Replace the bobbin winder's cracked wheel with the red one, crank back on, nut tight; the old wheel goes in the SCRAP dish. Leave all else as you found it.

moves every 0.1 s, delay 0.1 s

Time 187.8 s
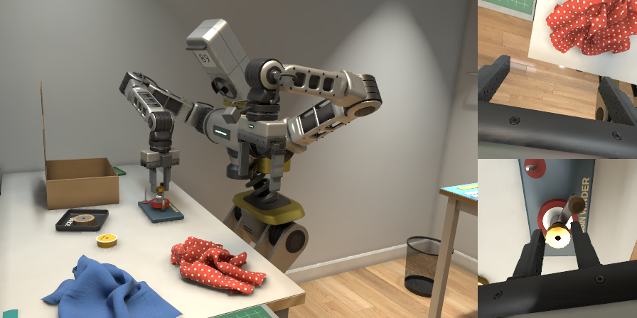C513 R440599558500600500570500571033e405523617 L510558454500600500450500586110e569514494

R500500500500447500500
R500500501501446500500
R500500500501446500500e496509500
R500500500500447499500
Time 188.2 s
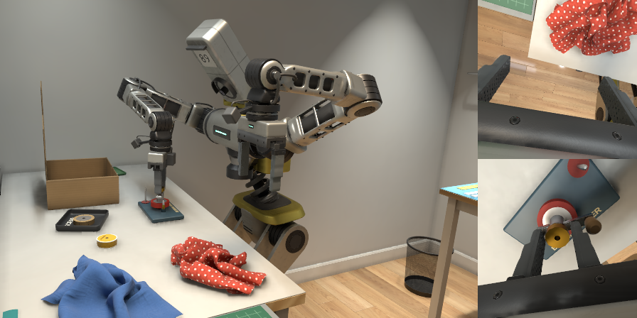C513 R440599558500600500499500600033e403528618 L510558454500600500450500586110e569514494

R500500500500447500500
R500500500500447500500e498508499
R500500500500451500500
R500500500500469500500
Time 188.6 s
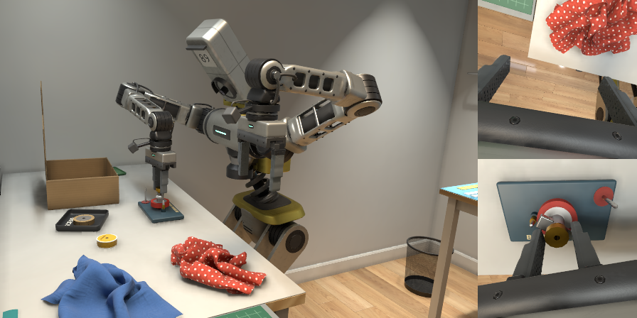C513 R440599558500600500429500570033e402532618 L510558454500600500450500586110e569514494

R500500500500488500500
hold
hold
R500500500500500500467
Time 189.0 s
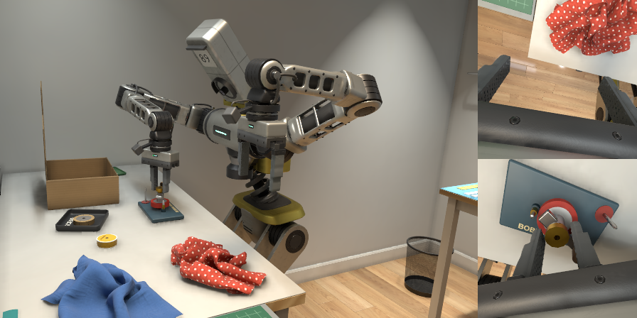C513 R440599558500600500412500547033e401534618 L510558454500600500450500586110e569514494

hold
hold
hold
R500500500500504500500
